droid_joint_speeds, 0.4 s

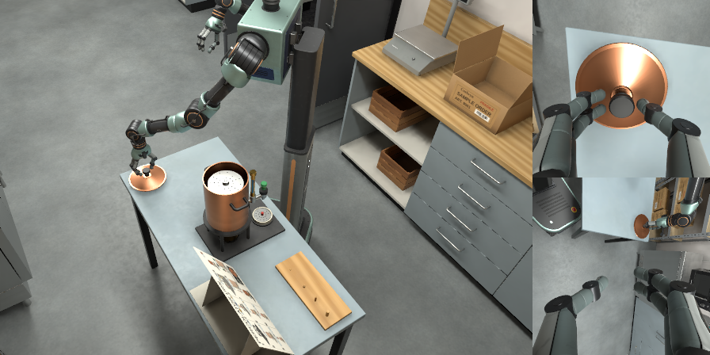R joints 4 39 132 70 -95 -22, 414 -196 1206, 22 53 -82, 43 70 57, 35, tips 0 -27 145, 12 25 147, -12 25 147. L joints 29 7 40 6 -69 48, 536 308 844, -1 0 -100, -60 -80 0, 42, tips 0 30 145, 12 -30 147, -12 -29 147. Torso joints 932. Base. Camera -371 1567 2363, 17 -66 -73, -96 -29 3

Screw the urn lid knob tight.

[0.00, 0.00, 0.00, 0.00, 0.00, 0.00, 0.72, 0.000, 0.000, 0.000, 0.000, 0.000, 0.000, 0.000, 0.000, 0.000, -0.01, 0.00, 0.01, 0.00, 0.00, 2.08, 0.68, 0.000, -0.003, 0.000, 0.000, 0.005, 0.000, 0.000, 0.007, 0.000, 0.000, 0.000, 0.000, 0.000]
